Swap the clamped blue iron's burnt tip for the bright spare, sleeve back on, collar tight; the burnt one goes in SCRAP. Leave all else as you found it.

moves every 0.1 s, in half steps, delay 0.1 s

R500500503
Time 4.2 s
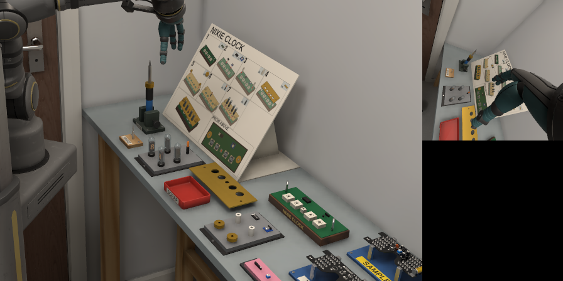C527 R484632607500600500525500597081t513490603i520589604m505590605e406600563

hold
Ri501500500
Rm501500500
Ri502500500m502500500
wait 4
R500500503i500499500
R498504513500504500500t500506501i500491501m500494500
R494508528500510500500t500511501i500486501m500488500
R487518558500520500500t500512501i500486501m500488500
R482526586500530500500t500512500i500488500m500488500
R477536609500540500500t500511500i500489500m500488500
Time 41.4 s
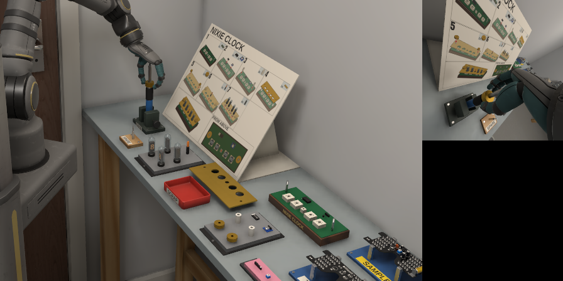C527 R468681681500600500584500447029t513519604i520560606m505561605e403604633

hold
hold
Rt500504500i500494499m500495500
hold
Ri500494500
Rt500501500i500496500m500495500
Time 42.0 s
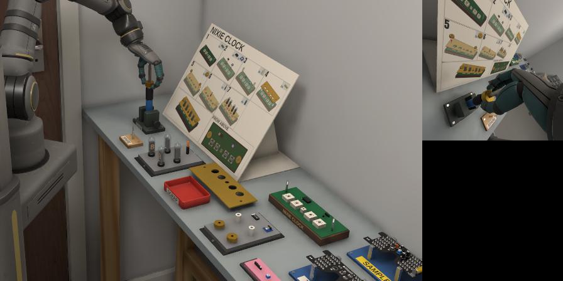C527 R468681680500600500582500443023t513521604i520556605m505557605e403605634

Rt500498500i500496500m500495500
Ri500495500
Ri499500500m500495500
Rm500495500
Rt500501500i499498500m501500500
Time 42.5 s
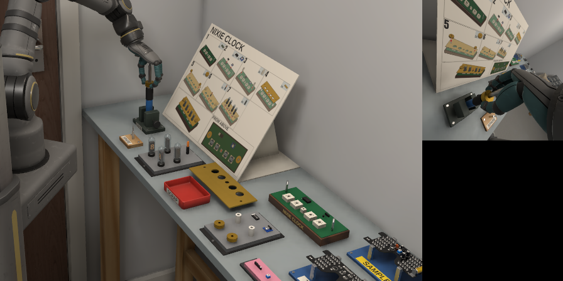C527 R468681680500600500582500443020t513520604i520553606m505551606e403605634

Rt500506499i500495499m500498498
Rt501510498i499493498m500496497
Rt501511498i499493498
R500500503500492500500t501511498i499493498m500495498
R500498503500474500500t501509498
R502498501500444500500t501507498i499494498m500496498
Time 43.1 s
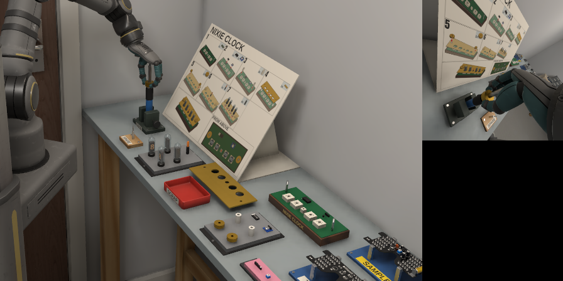C527 R468681680500600500583500444016t512522604i520552606m505551605e403605633

R502498501500408500500t501508498i499493498
R502498501500380500500t502510497m500495498
R499498502502364501500t501508498i499494498m500497499
R499500502502368501500t502509498
R497500500502386501500t501510498i498493498m499496499
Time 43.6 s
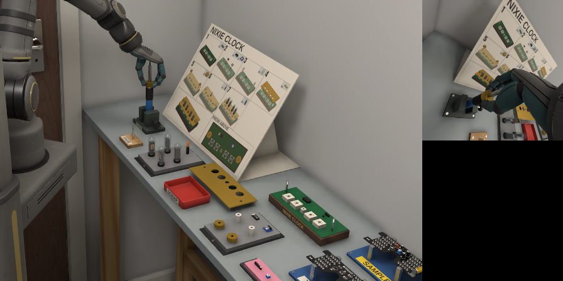C527 R468681680499600500599501514016t513522604i520552606m506550605e403597620

R497500500500406500500t501511497i498491497m499495498
R497500500500418500500
R500500500500424500500m500494497e535498466
R500500500500424500500
R500500500502426501500
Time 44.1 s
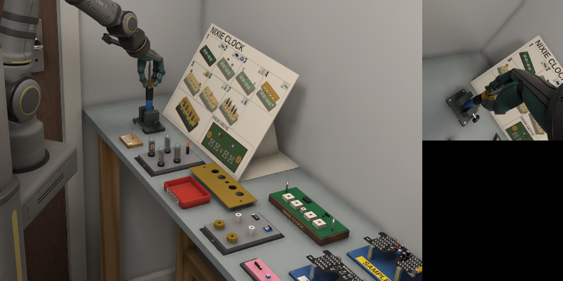C527 R468681681500600499569501572016t513524604i520553606m505551605e407594610

R498500499502420501500
R498498499502404504500e565514483
R497498500502382504500
R497498500502366504500t499508498i499488496m500494498
R498498499502360504500
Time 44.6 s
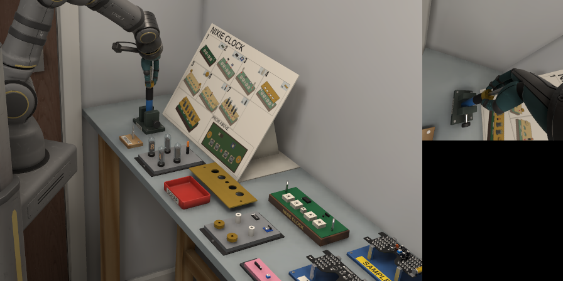C527 R468681681501600498509502600016t514524604i520554606m505551605e419596606

R498498499502358504500
R500498497502358504500
R501500496500358503500
R501500496500358503500t501510497i497491497
R501500496499360502500
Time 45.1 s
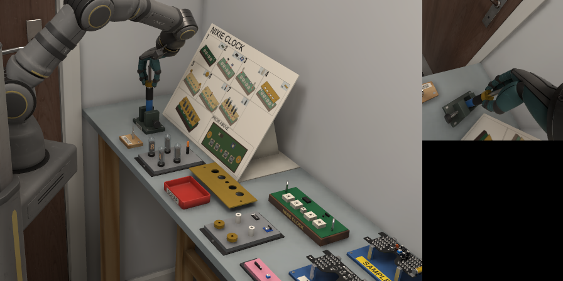C527 R468681681501600501419500559016t512523604i521552605m505551605e439609611

R504500495499364502500
R504500495497386500500
R502500497497414500500
R502500497497450500500
hold
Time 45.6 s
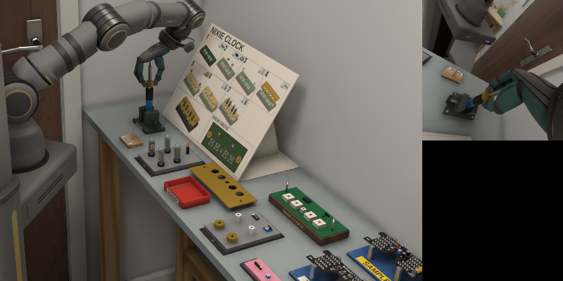C527 R467681681500600500402500479016t512524604i519552606m505551605e446626626

hold
Rt503510498
hold
hold
R504498498500508500500t501505499i500495499m500497499
R504500498500520500500t499500500i500499500m500499500
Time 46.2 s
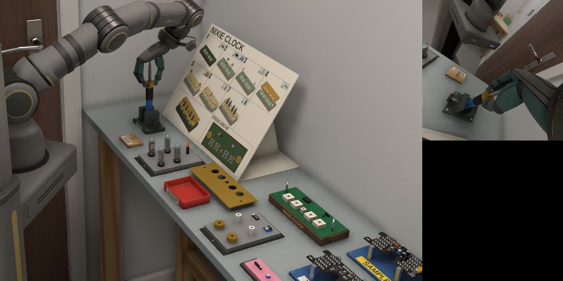C527 R467681681500600500404500473016t512523604i519552606m505551605e446628629

R504500498500540500500t500499500i500501500m500501500
R504500498500562500500t500498500i499501500m500501500
R502500497500592500500t501498500i499502500m500502500
R501500498500616500500t500497499i500503499m500502499
R500498500499632502500t501496500i500507499m500506499
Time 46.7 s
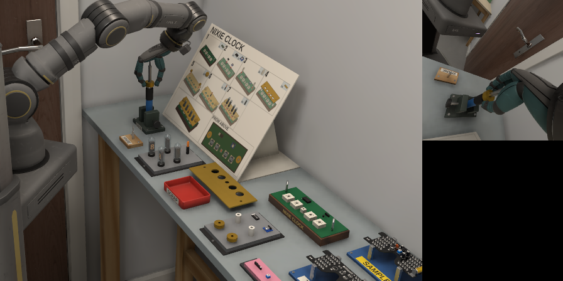C527 R468681681500600500400500503021t511521604i519555606m505555606e446623623

R500498500499638502500t501498500m500506498
R500498500500640503500t501499501i500504500
R501500498502640501500i501500500m500501500
R501500498502638501500
R501500498500636500500i500499500
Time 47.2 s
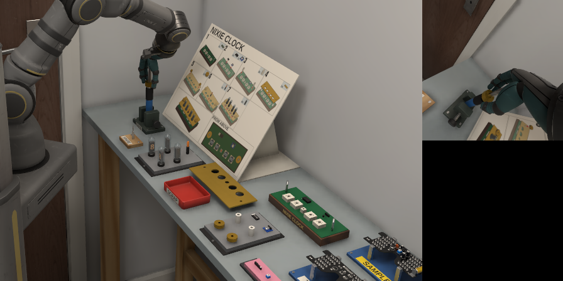C527 R468681681500600500454500589030t512519604i520561605m505561605e435605608

R501500498500632500500
R501500498498628499500
R500500500500614500500
R500498503501596498500
R500498503501582498500
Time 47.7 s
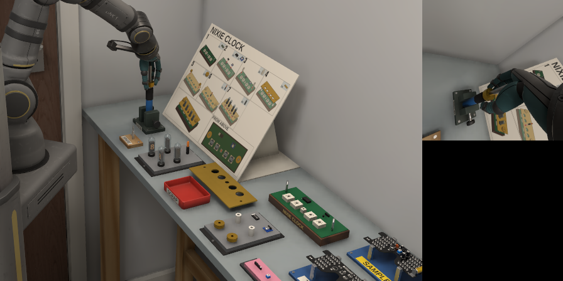C527 R468682680499600499542502591029t512519605i520560605m505561605e415595606

R500498503501578498500e454496526
R500496503503578500500
R500498503501582498500
R503496502501586498500
R505498504500600497500e474514555
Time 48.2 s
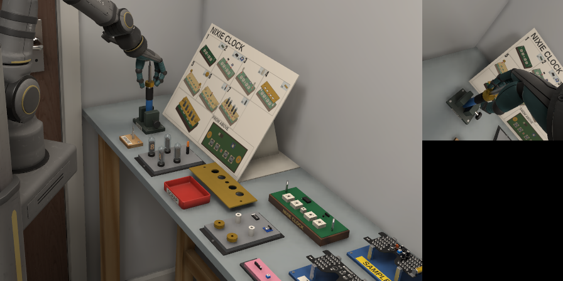C527 R467681680499600500584501554029t512519605i520560605m505561605e406594610

R505496504500616497500
R503498502500630497500
R502498501500634497500
R499500502498616499500
R496502502500588500500
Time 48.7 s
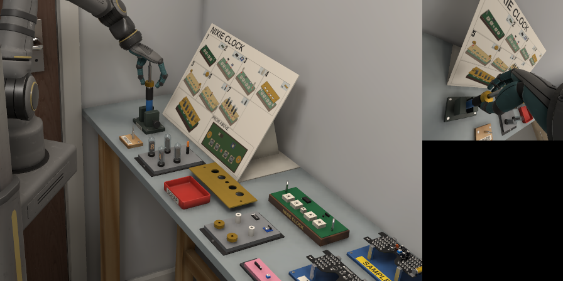C527 R468681680500600500596500472029t512519605i520560605m505561605e402599625

R497502500500554500500
hold
hold
hold
hold
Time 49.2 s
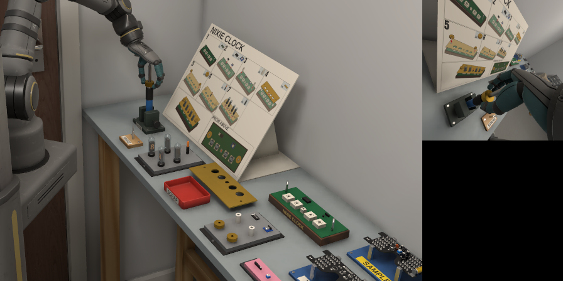C527 R468681681500600500582500443029t512519605i520560605m505561605e403605634

Rt500505500i500496500m500495500
hold
Rt500505500i500495500
Rt501500500i500495500m500495500
Rt500499500i500495500m500495500
Ri500495500
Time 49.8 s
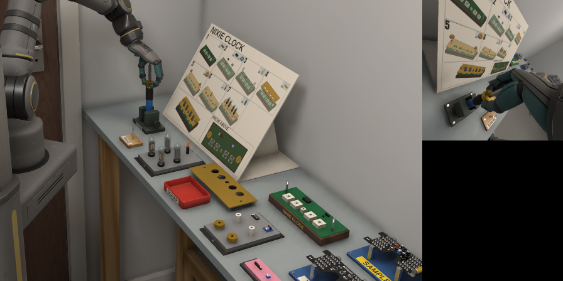C527 R468681681500600500582500443021t513521605i520554605m505554605e403605634

Ri500499500m500495500
Rt500505499i500499500m500499500
Rt501511498i500497499m500498499
Rt501512497i499496498m500497498
R502500501500492500500
R502498501500474500500t502510498i499494499m500495498
R502498501500444500500i499494499
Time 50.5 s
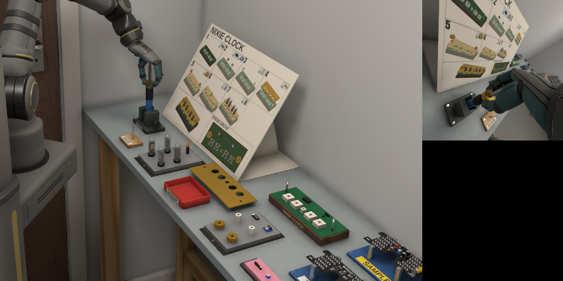C527 R468681681500600500584500445017t512523604i520553605m506552605e403605633

R503498500500408500500
R502498501500380500500t501511497
R502498501499366502500
R499498502500370503500t501512497
R499500502502388501500t501513497i499493498m499495498
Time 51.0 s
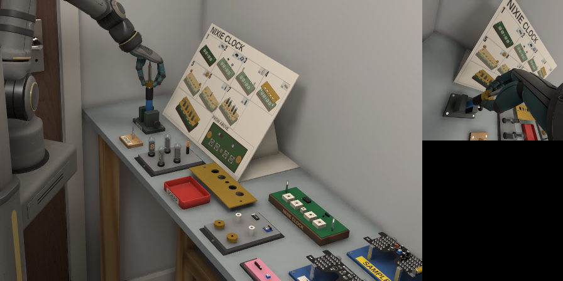C527 R468681681499600499599501514016t513523605i520553606m506551605e403597620

R499498502503404500500t500511497
R500500500501416498500t500513496i499491497m499494497
R500500500501422498500t500511497i499492497m500494498e535496466
R500500500500424500500t500512496i499491497
R500498500500426500500t500513496
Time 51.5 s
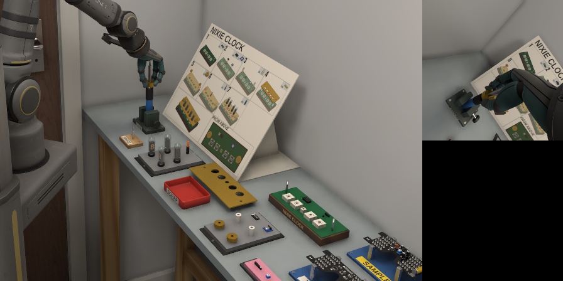C527 R468681681500600500569500572016t513524604i520553606m505551605e407594609

R500498500499420502500m500493497
R500498500500404503500t500512497
R499498502502382504500e583526491
R499498502503366502500
R500498500505358504500
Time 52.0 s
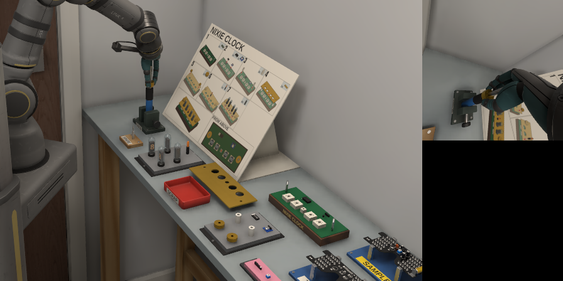C527 R468681681501600498509502600016t513525604i520554606m505552605e418596606

R498498499502358504500
R498498499500358503500
R500500497500358503500
R500500497499358502500
R501500496499360502500
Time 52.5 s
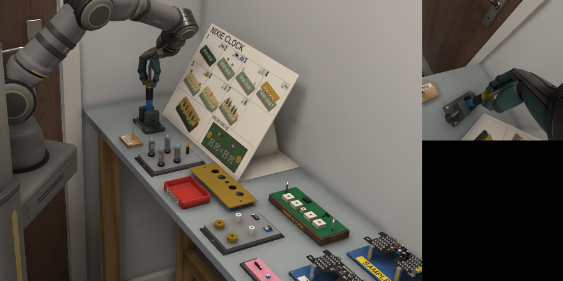C527 R468681681500600500419500559016t513524605i520553606m505552605e439609611

R501500496500364500500
R502498497500386500500
R502498497500414500500
R502498497497450500500
hold
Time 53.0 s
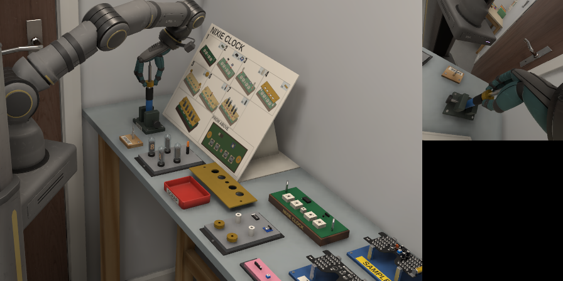C527 R468681681500600501402500479016t512524604i520553606m505552605e446626627

hold
R502500497500500500500
hold
hold
R502498497501510498500t501506499i499496499m500496499
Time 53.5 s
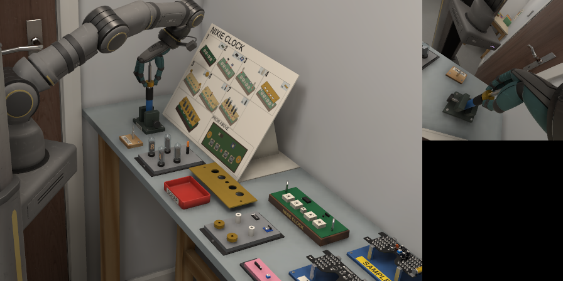C527 R468681681499600500404499473016t511524604i520553605m505552605e445628629

R502498497501520498500t501500500i500501500m500499500
R504498498500542500500t500499500m500501500
R503500500500564500500t500499500i500502500m500502500
R503498500500592500500t500498500i500502500
R500498500500616500500t500497500i500503500m500502500
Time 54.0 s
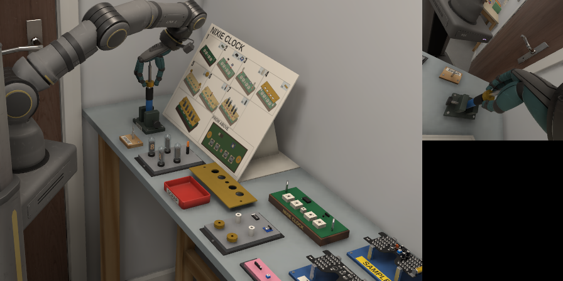C527 R468681681500600500400500496020t511522605i520555606m505555606e446625626

R500498500500632500500t501495500i500506500m500506499
R500498500500638500500t501497500i500506500
R500498500500640500500i500503500m500504499
R501498498500640500500t501500500m500501500
R501498498500640500500
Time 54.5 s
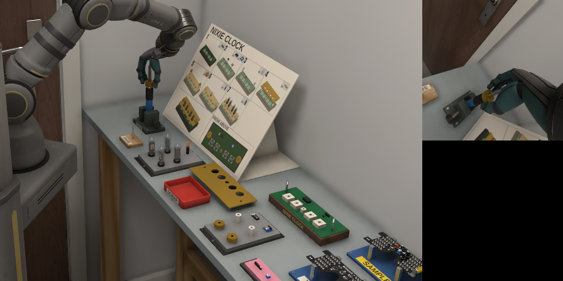C527 R468681681500600500437500577030t512519605i520561606m505561605e438608611

R501500498500638500500m500499500
R501500498500634500500
R501500498500628500500
R501498498501612498500
R500498500501596498500
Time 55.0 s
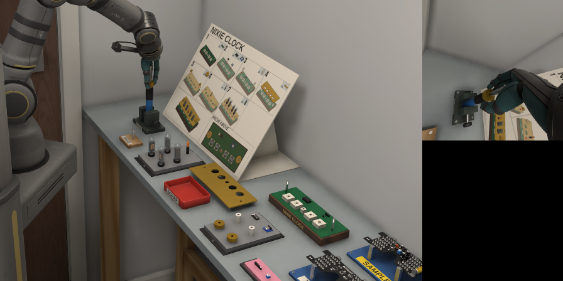C527 R468681680499600498528502596030t512519605i520561606m505560605e419596606

R500498503501582498500e447492518
R499498504503578500500
R499498504503578500500
R502498501501582498500e466502532
R503498502498584499500
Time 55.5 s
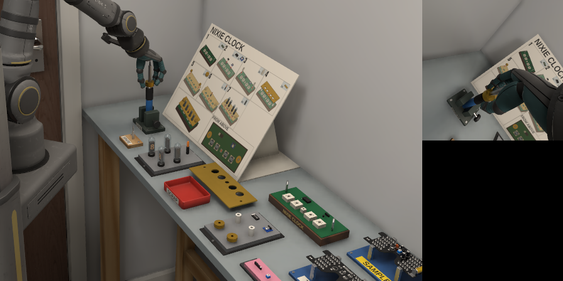C527 R467681680499600500578501563029t512519605i520561606m505560605e408594609

R505496504498600499500
R505496504500616497500
R503498502500630497500
R502498501500632497500
R499500502498616499500
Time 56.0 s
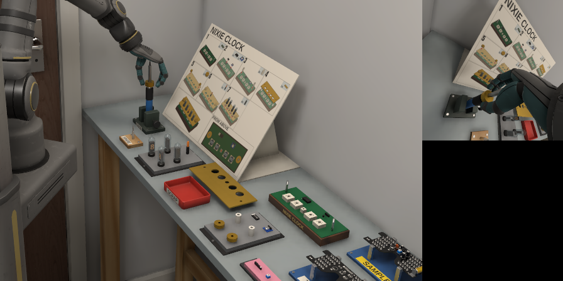C527 R468681681499600500600501491029t512519605i520561606m505560605e403597621

R497502500498588499500
R497502500500554500500
R500500500500526500500
hold
hold
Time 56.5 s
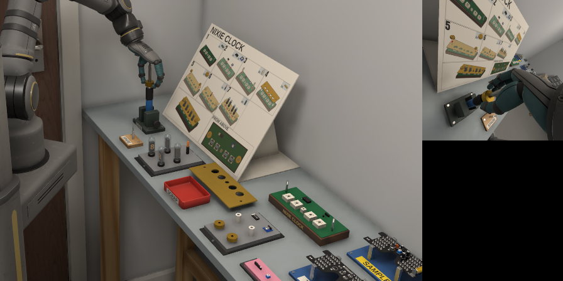C527 R468681681500600500582500443029t512519605i520561606m505560605e403604633

R500500500
hold
Rt500506500i500493500m500495500
hold
Rt500506500i500493500m500495500
Rt500500499i500493500m500495500
Ri500493499m500495500
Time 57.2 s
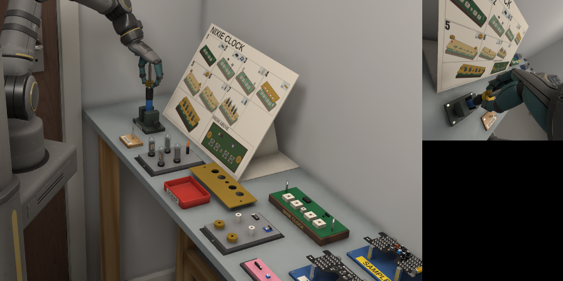C527 R468681681500600500582500443020t512522605i520555606m505556605e403605634

Ri500498499m500495500
Rt501504500i499496499m500500499
Rt501510498i499495498m500499498
Rt502514497i498492498m500496498
Rt501511498i499493498m500496499
R501500498500492500500t501510498
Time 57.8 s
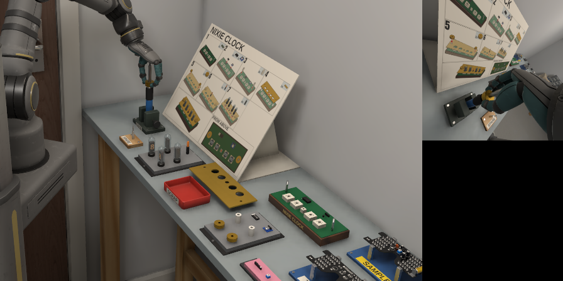C527 R468681681500600500582500443017t512523604i520552606m505553605e403605634

R501500498500474500500
R501500498500446500500
R502502501500414500500
R500502500500392500500
R500502500500378500500
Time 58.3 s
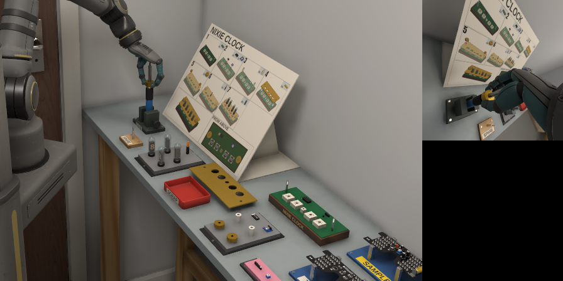C527 R468681681500600500596500473017t512523605i521552606m505552605e402601628

R500502500502380501500
R498502499502386501500t501511497i498492498
R498502499502396501500t501513496i498491497m500496498
R498502499500406500500t501513496i498490497
R500502500500416500500m499494498
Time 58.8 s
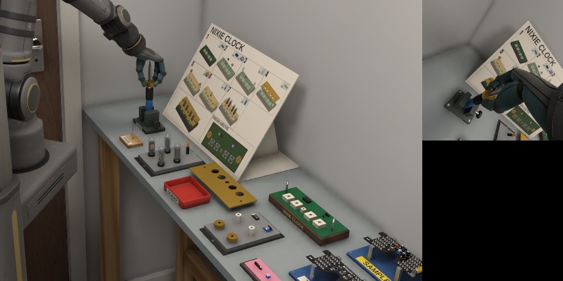C527 R468681681499600500585501553016t513524604i521553606m506553605e405594612

R501502498500424500500e540500470
R501502498500424500500
R501502498502418501500
R500500500502410501500
R500500503502400504500
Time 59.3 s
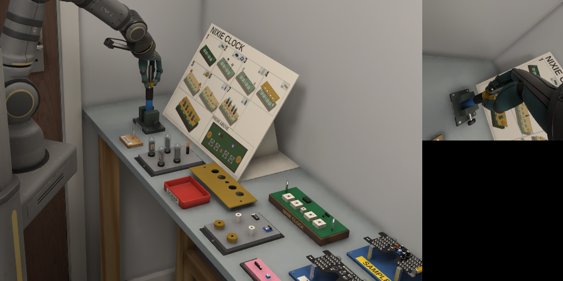C527 R468681680501600499542501591015t513525604i521554606m505553605e412594607

R500500503502388504500
R499500502502378504500t501510497i497488496
R500500500502374504500
R500500500502372504500
R501502498500374503500
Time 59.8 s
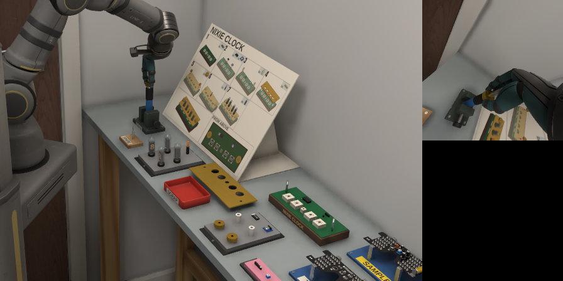C527 R468681681501600500462501593016t512524604i520553606m505552605e428600608

R501502498500390503500
R501502498500412500500
R501500498500442500500
hold
hold
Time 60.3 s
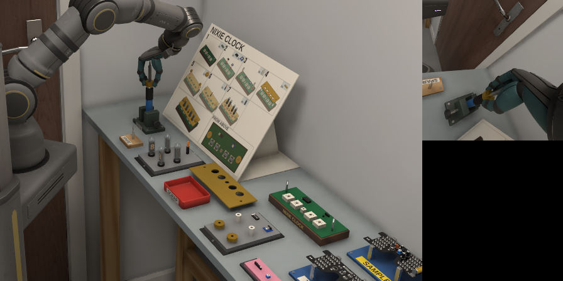C527 R468681681500600500412500548016t512524604i520553606m505552605e441612615

hold
hold
Rt501508498i499493498m500497498
Rt500502500i500498500m500499500
Rt500499500i500501500m500501500
Rt500498500i500501500m500501500
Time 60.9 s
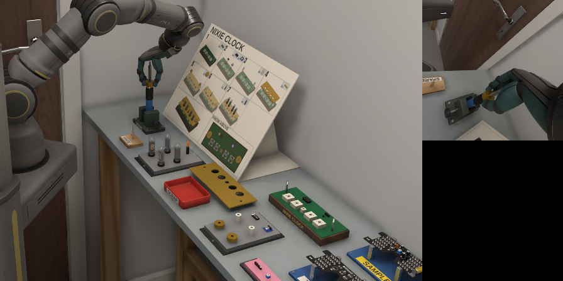C527 R468681681500600500411500546017t512524604i520553606m505553605e442613616

Rt500498500i500502500m500502500
Rt500497500i499502500m500502500
Rt501495500i499507499m500506500
R500500500t501497500i500506499m501506500
Ri500504499
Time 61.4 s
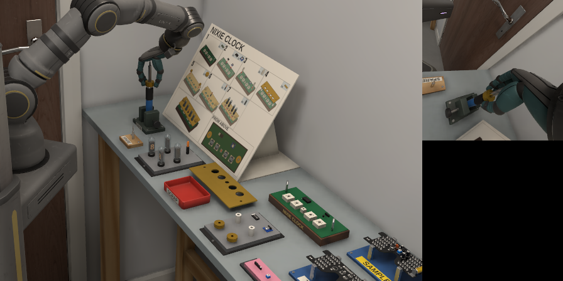C527 R468681681500600500411500546024t511520604i520557606m504556605e442613616

Rm501501500
hold
R500496500
R500492500i500499500
R500484500
R499478502
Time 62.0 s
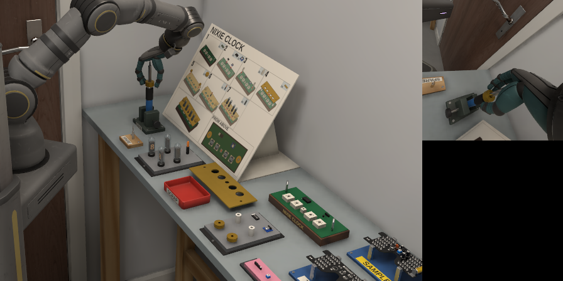C527 R468681680500600500411500546030t512518604i520561605m506560605e442613616

R499476504
R498480506
hold
hold
hold
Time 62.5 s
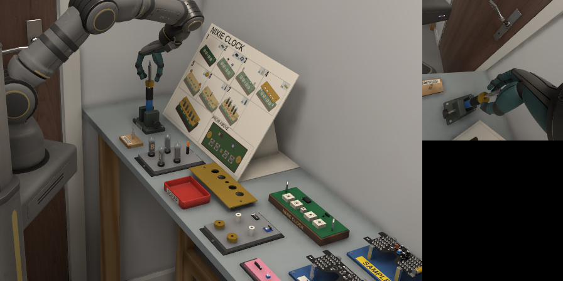C527 R468677681500600500411500546029t512518604i520560605m506560605e441612616

hold
Ri500501500
Rt501496501i500506501m499495497
Rt500486502i497516502m499483485
Rt500477501i496524500m499479472
Rt500476498i495523497m500483465
Rt500483497i495514496m500491474
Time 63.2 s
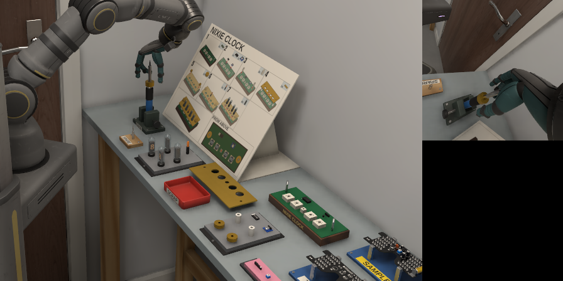C527 R468677681500600500411500546046t512502606i517579607m504541585e441612616

Rm501497487
hold
Rm500500496
Rm500500497
R500500500500504500500t501508500i500495499m500500497
